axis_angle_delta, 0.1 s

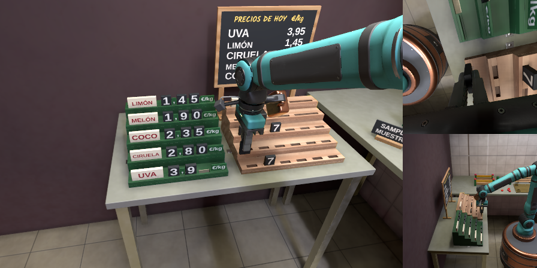R 463 300 63, 0 0 -100, 91 43 0, 10. Camera -169 280 526, 80 20 -57, 25 -97 2

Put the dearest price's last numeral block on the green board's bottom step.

position: -2.7 6.1 -0.5; rotation: 0.81 0.58 0.05 0.6; gripper: 0.0
